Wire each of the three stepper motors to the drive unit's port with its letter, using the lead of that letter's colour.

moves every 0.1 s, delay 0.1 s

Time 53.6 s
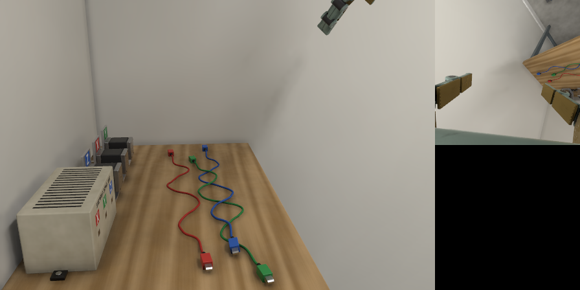C518 R580495504478564573427539444176e631367355

hold
B501500502
B504500507
B508500513
B512500521
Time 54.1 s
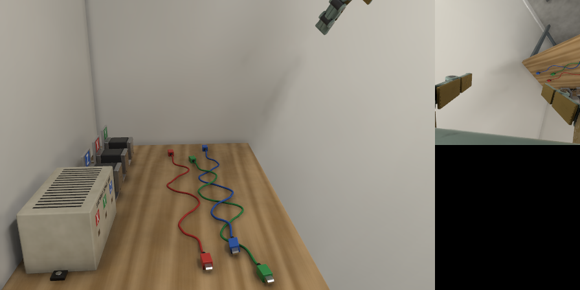C518 R578495504477564573428539443176e631367356

B516500528
B520499534
B524498540
B528498547
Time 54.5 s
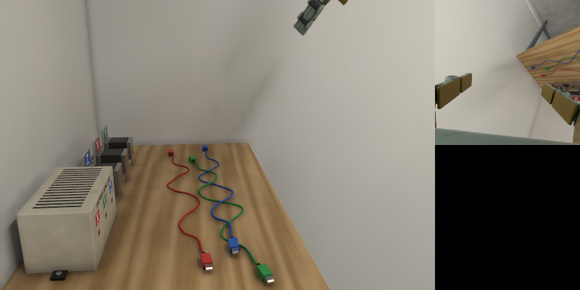C518 R562495505471564571433539437176e628367362

B533497553
B537494558
B541491563
B545489568
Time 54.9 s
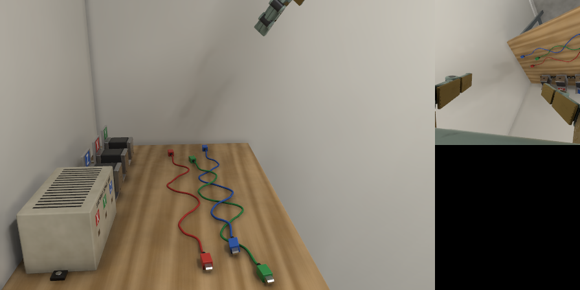C518 R535495505461564566444540427176e622367373

B548486572
B551482575
B553478578
B555474582
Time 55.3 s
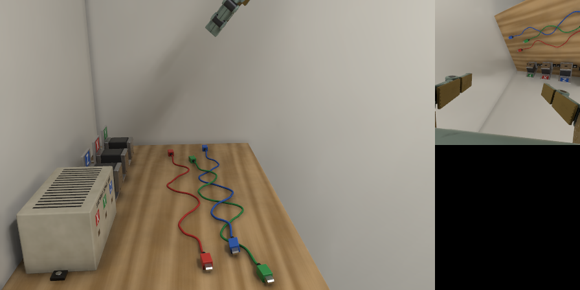C518 R501496501448564556461540417176e615367390

B556470584
B555465585
B553461586
B551457586
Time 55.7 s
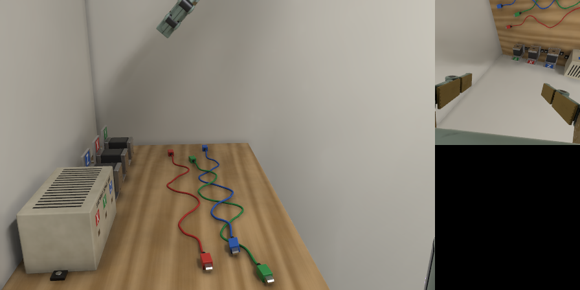C518 R470496491436565541483540410176e607367411

B548454586
B544452585
B540451584
B536450583
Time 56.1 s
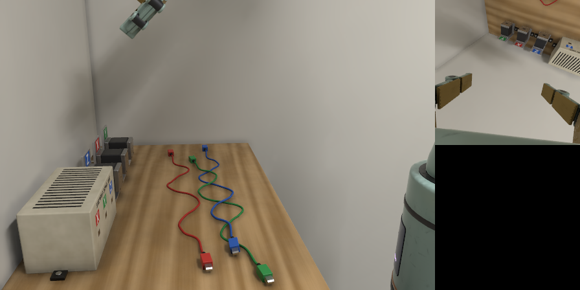C518 R450496474427565523506540408176e602367431

B531450580
B527451577
B522453574
B517455570
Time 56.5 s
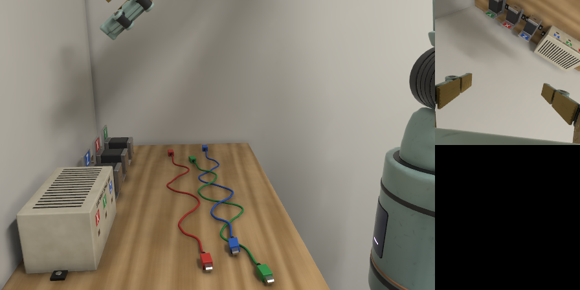C518 R441496454424565506527540412176e598367449

B514459565
B511463560
B508466555
B505470549
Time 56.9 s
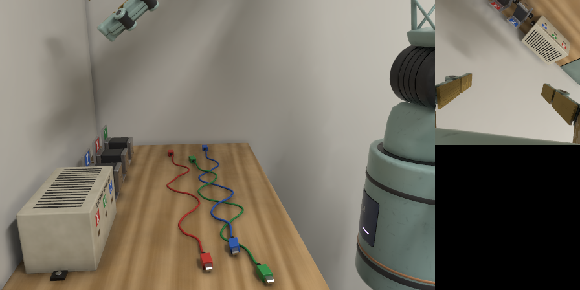C518 R442496436424565491543540419176e596367461

B503474543
B503479537
B502483531
B500487524
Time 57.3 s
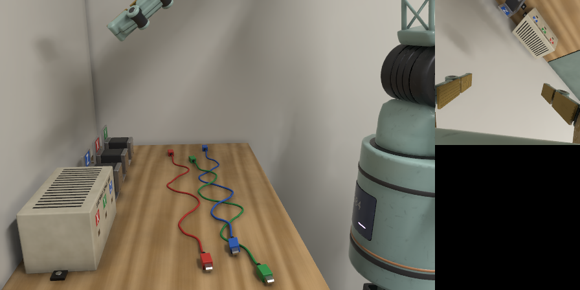C518 R446495424426564481553540425176e596367469

B500490517
B500494510
hold
hold
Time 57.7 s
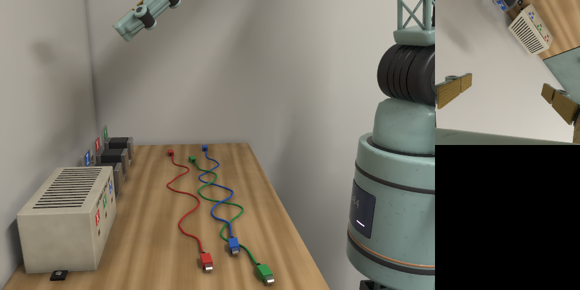C518 R449495419427565478557539428176e597367471

hold
hold
hold
hold
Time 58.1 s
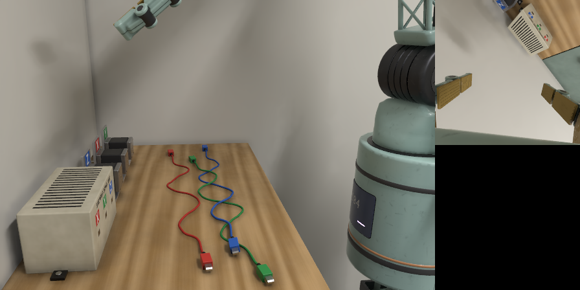C518 R449495419427564478557539428176e597367472

R506504499506495501460
R513509497511490503460
R515512497513487504460
R513513497513487503460
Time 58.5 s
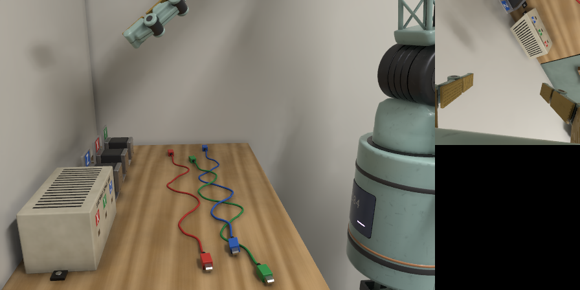C518 R452497418427565477562548438165e598367472

R511513498513487503460
R511513498513487503460
R510513499513487503460
R510513499513488503460
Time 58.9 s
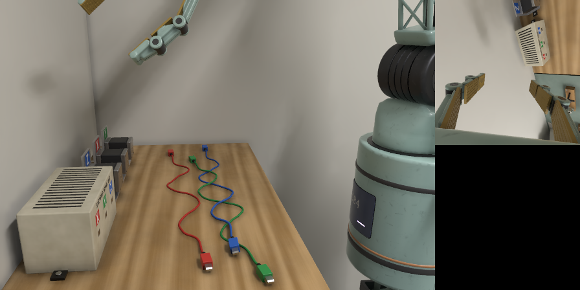C518 R457503417428565476569562462116e598367471

R510513499513487503460
R509513499513487503460
R508513500512487503465
R508512498512487503500
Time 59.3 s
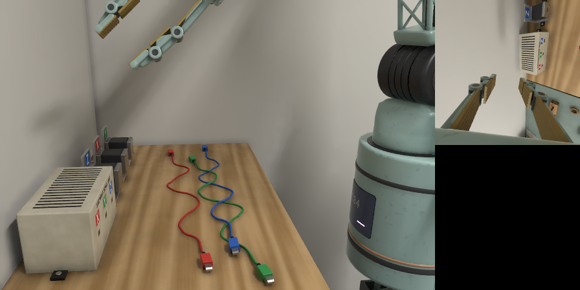C518 R461508417429566475570570488058e596367470

R508512499512487503500
R508513499512486503500
R507513499512486503500
R507512499512486503500
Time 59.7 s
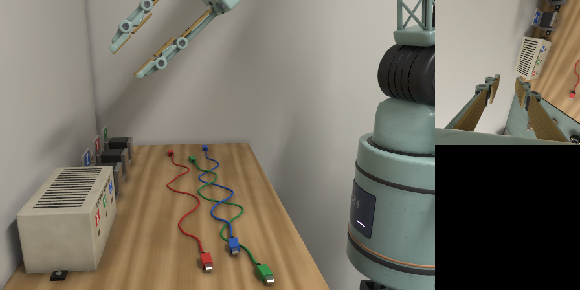C518 R464514417431567473566574516045e594368470

R507513499512486503500
R507513500511486503500
R507513499511486503500
R507513499511486504500
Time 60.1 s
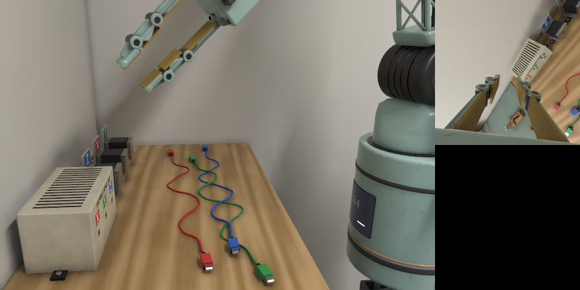C518 R467519416433569471556572541045e592368469

R507512499511485504500
R506513499511485503500
R506513499510485503500
R507513499510485503500
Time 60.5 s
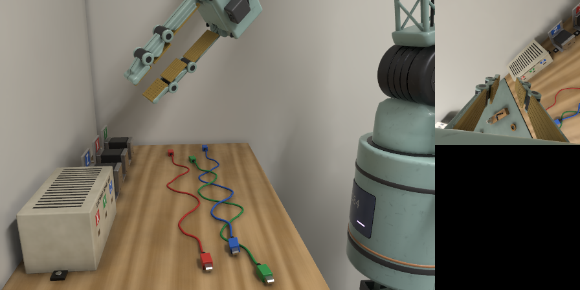C518 R470524416436570468540566563045e588369468

R506514500510485503500
R506513499510485503500
R506513499509485504500
R507514499509484504500
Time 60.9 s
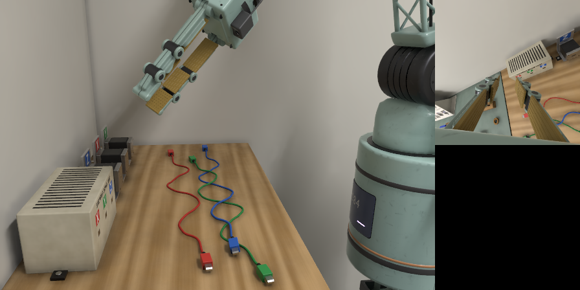C518 R473530416440571464520557580045e584370467

R507514499509484503500
R506514499509484503500
R506514499508484503500
R506514499508484503500
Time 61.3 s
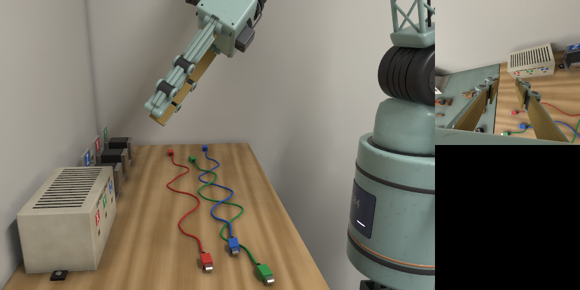C518 R476536415445573460497546589045e579371467

R506514499508483503500
R507514499508483503500
R505515500507483503500
R506514499506483503500
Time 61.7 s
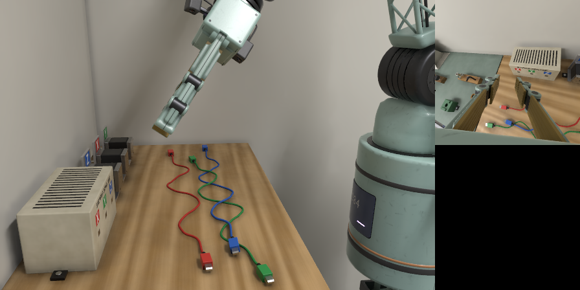C518 R478542415451575456472535590045e573373467

R506514499506483503500
R506515499506483503500
R506515499506483503500
R506515499506483503500
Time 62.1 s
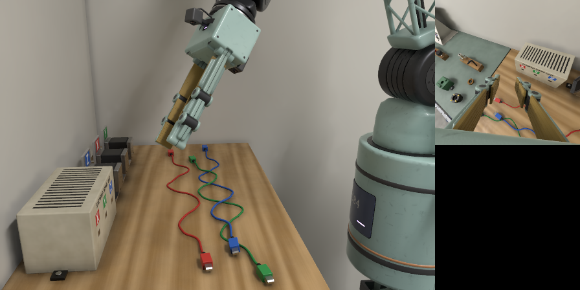C518 R481548415459577451449525582045e565375467

R506515499505483503500
R505515498504482503500
R506515499504482503500
R506516499504482503500
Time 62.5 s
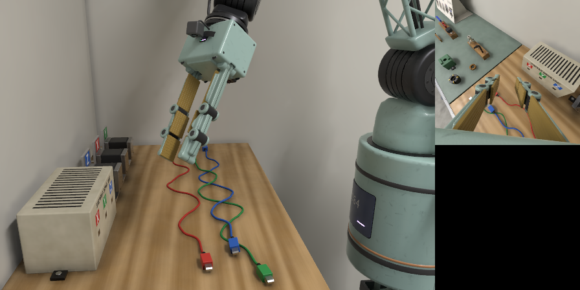C518 R483554414468579448428516567045e557379467

R505516498504482503500
R505516498504482503500
R506515498503482503500
R507516499502482503500
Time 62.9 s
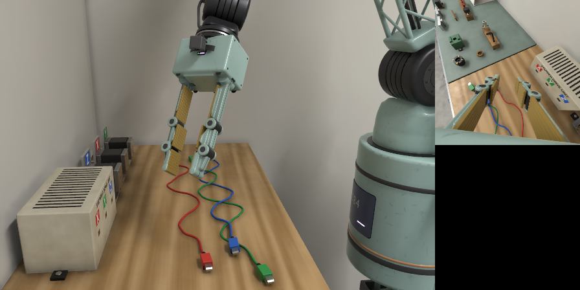C518 R485561413479581445412508546045e548383467

R506516498502482503500
R505516498502482503500
R505517497502482503500
R505518498502482503500
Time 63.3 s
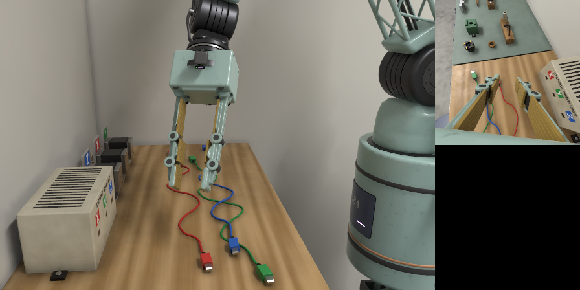C518 R488568412490582443402502521045e539387467

R506517497502482502500
R506517497501481502500
R505518496501481502500
R505521495501483502500
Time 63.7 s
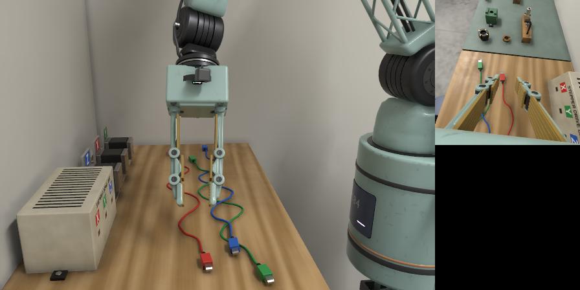C518 R490575411502583444400498493045e530394465

R506524492501489500500
R506526491501495497500
R504517493
hold
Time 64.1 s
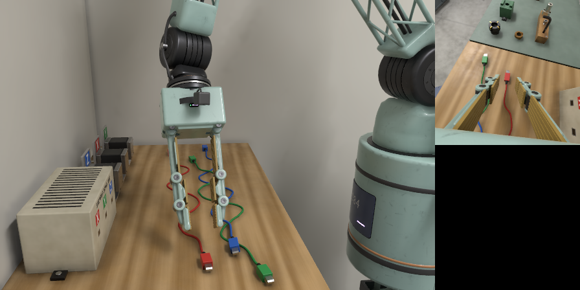C518 R492586408512583446402500479045e519402461

hold
hold
R500510495500500500485
R501518491
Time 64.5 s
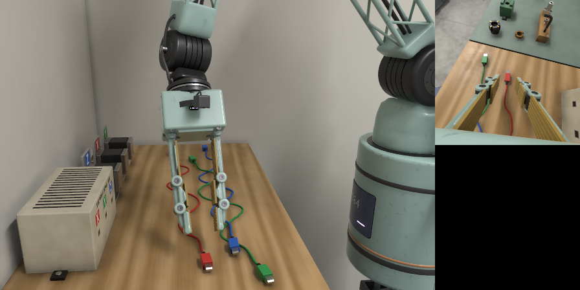C518 R493586407512583446402500479045e518403460

R501522488
R503517489
R502513491
R501510494
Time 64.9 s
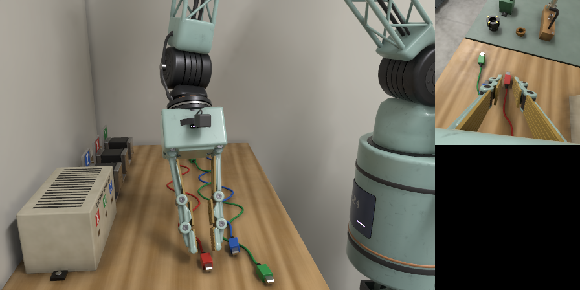C518 R493594403512583446402500479030e512409456

R501505498
hold
hold
R500499499500500500470
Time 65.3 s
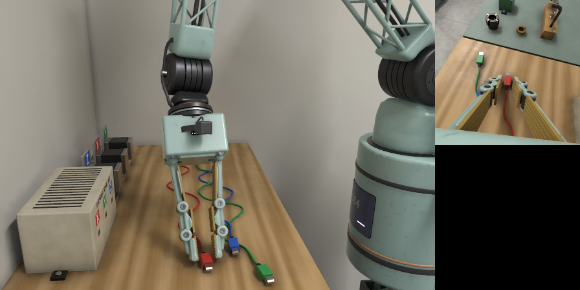C518 R494596402512583446402500479030e510411454

R500500499
R500500500
hold
hold
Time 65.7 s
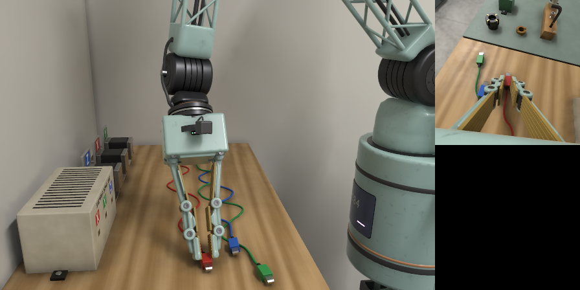C518 R494596402512583446402500479017e511411454

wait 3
R499491500500505500500
R498481500500510500500
R497478501500515501500
R495482500500518500500
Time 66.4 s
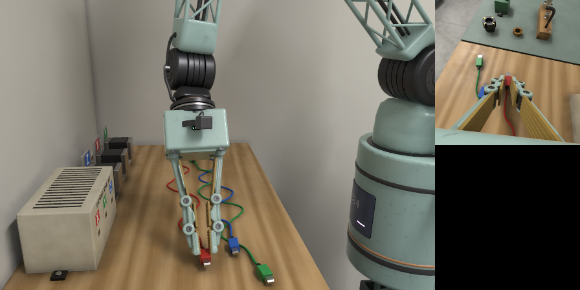C518 R493592402508583445401500486017e514407455

R494486500500518500500
R493487501500518500500
R491488502500518500500
R490489502500519500500
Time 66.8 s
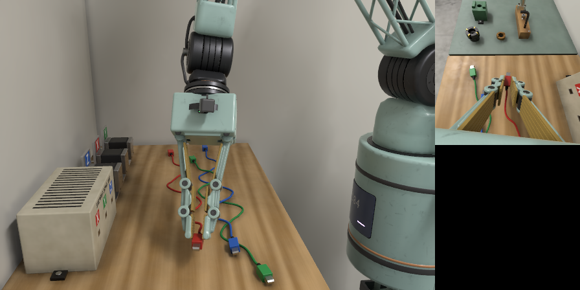C518 R491586402493584445401500513017e523400455

R489491502500519500500
R488493501500519501500
R488494502500518501500
R488495502501519501500
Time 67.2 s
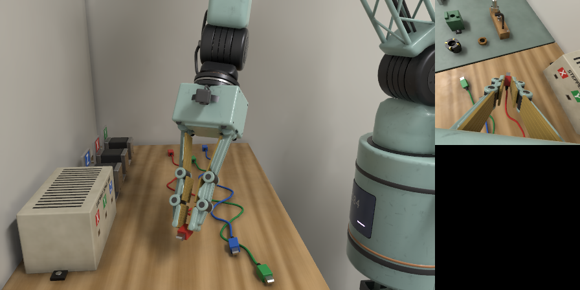C518 R486582403479583449408501539017e529396453

R487497502501519500500
R487498501501519500500
R486498502501519501500
R487499501501519501500
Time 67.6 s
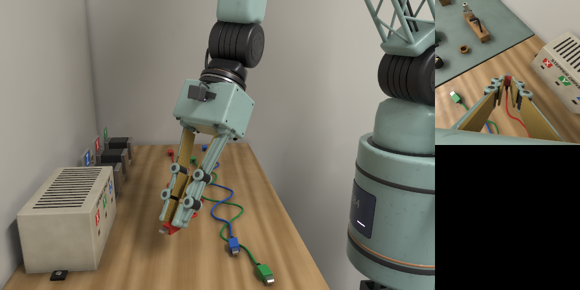C518 R481580404466584457422501563017e533394449

R487500501501519501500
R486501501501519501500
R486501502501519501500
R486502501501519501500
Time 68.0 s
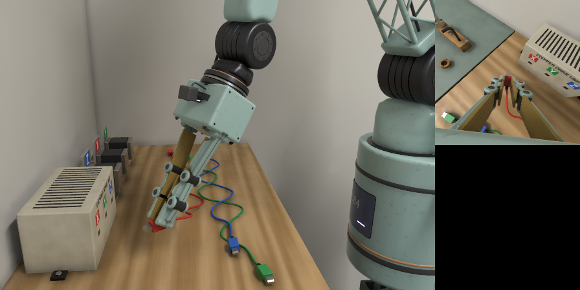C518 R475580404456584468442501582017e536394442

R485503501501519501500
R485504500501519501500
R484506501501519500500
R484507500501519501500
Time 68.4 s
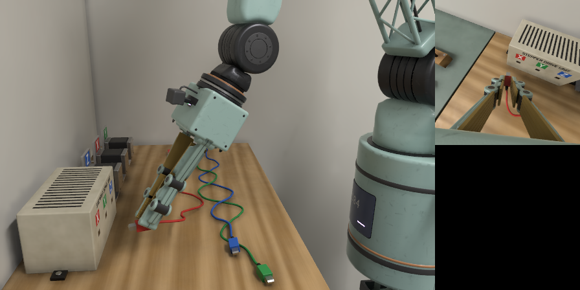C518 R469581405449584481467501594017e537396435

R483508499501516501500
R484507498501512501500
R490505499
R496502499500502501500
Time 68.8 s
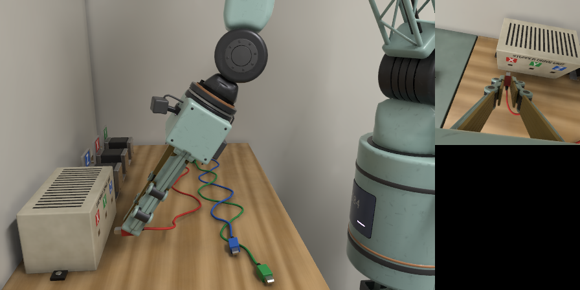C518 R462585405446584494490500599017e535400427

hold
hold
hold
hold
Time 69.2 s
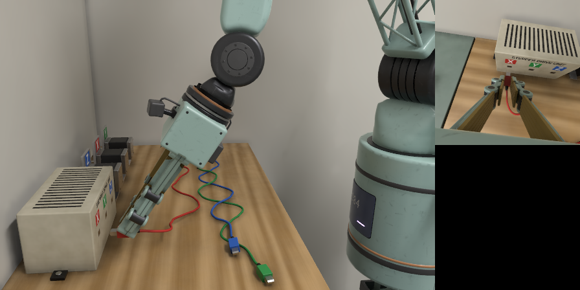C518 R461585405445583495491500600017e535401426

R495500500
R490500500
R488500499
R489500499
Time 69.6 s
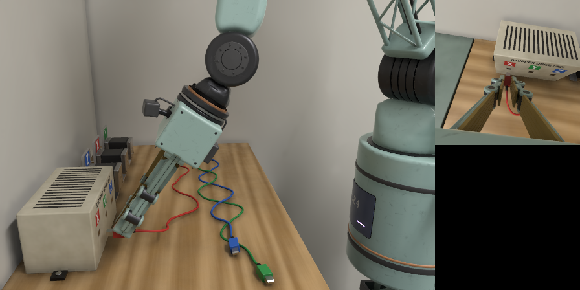C518 R459585405445584495491500600017e534401427

R491500499
R491500499
R491500499
R489500499
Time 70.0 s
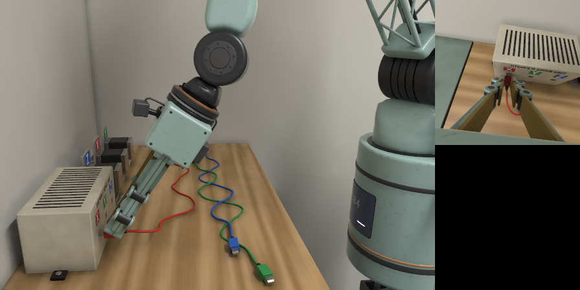C518 R455585405446584495491500600017e532402427

R488500499
R487500499
R488501499
hold
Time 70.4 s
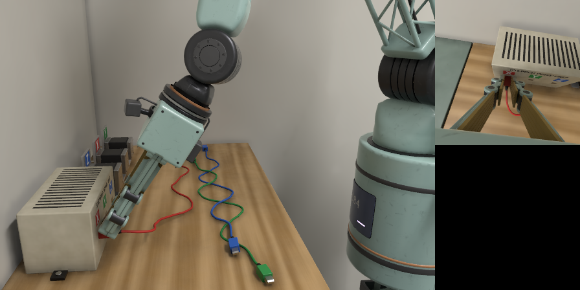C518 R453585404447585495491500600017e531402428

hold
R495500499
R498500499
R500500500
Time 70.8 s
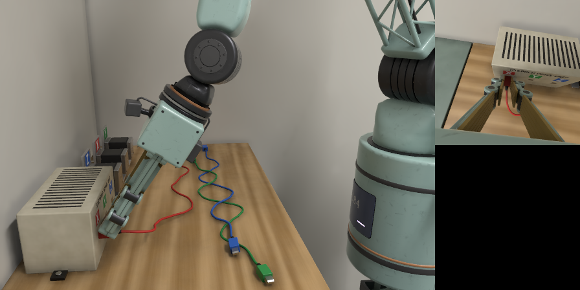C518 R453585404446584495491500600017e531402428

R501500500
hold
hold
R501500501500500500518
hold
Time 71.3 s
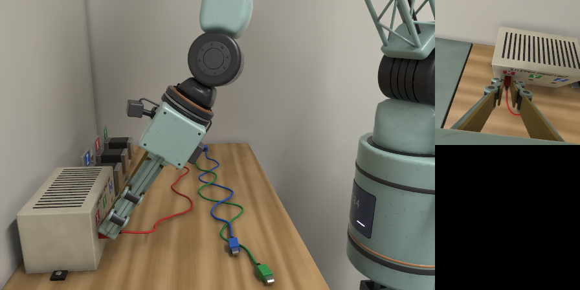C518 R453585404445584495491500600017e531402427

hold
hold
hold
hold
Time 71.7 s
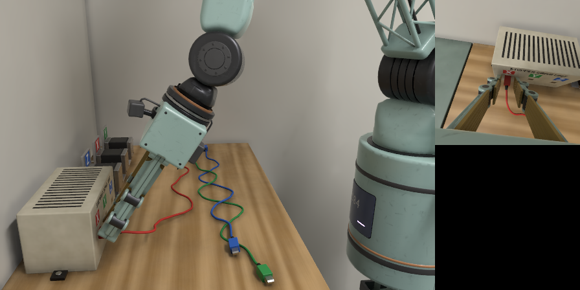C518 R453585405445584495491500600035e531402427

R504493504500500500510
R510482511
R514474522500502500500
R513475535500507500500
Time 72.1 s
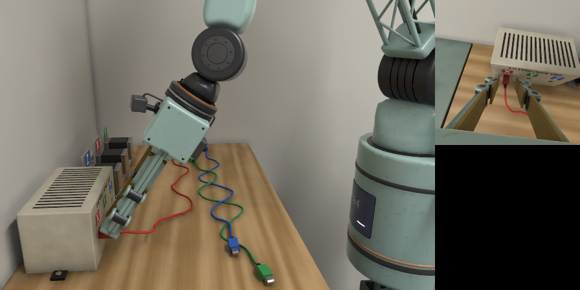C518 R455582407445583496491500600045e534399430

R511482544500511499500
R509486550500513500500
R506490551501515500500
R506493553501517500500
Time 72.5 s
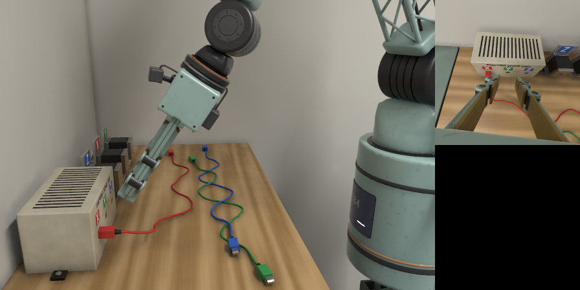C518 R460573424445583501504501600045e542391440

R505496553502518500500
R504498553502519500500
R503499552502519500500
R503499552502519500500
